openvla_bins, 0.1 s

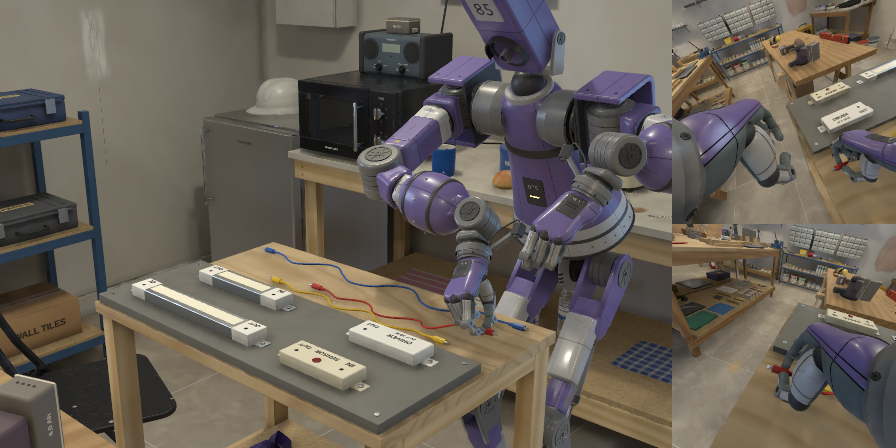R 260 196 1516, 28 96 0, -66 20 -72, 0, tips 18 35 106, 19 56 108, 7 45 63, -10 43 56. L 324 72 1395, -20 85 48, 70 -22 68, 12, tips 17 -28 106, 18 -66 108, 6 -43 74, -10 -40 66. Base. Camera 689, -1 -95 -31

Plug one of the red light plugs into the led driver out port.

123 118 125 132 119 138 0 128 128 128 128 128 128 128 128 128 128 128 128 128 128 128 128 128 128 31 128 128 128 128 128 128 128 128 128 128 128 128 128 128 128
